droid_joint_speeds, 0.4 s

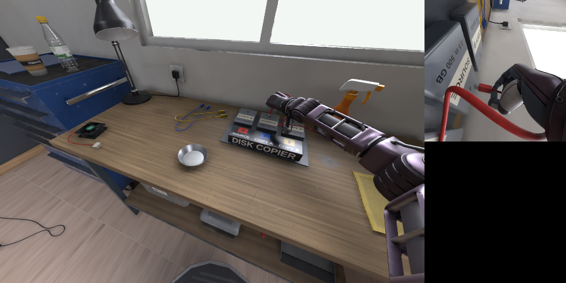R joints 88 36 -89 70 56 -19 -20, 744 -143 78, 80 -18 -56, 40 87 28, 0, tips 14 31 90, 16 44 93, 6 38 53, -8 36 47, -18 35 42. Torso joints 461. Base. Head 11 42. Camera 133 14 389, 72 14 -68, 19 -98 0

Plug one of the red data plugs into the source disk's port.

[0.00, 0.00, 0.00, 0.00, 0.00, 0.00, 0.00, 1.00, 0.000, 0.000, 0.000, 0.000, 0.000, 0.000, 0.000, 0.000, 0.000, 0.000, 0.000, 0.000, -0.001, 0.000, 0.003, 0.000, 0.000, 0.000, 0.000, 0.00, 0.00]
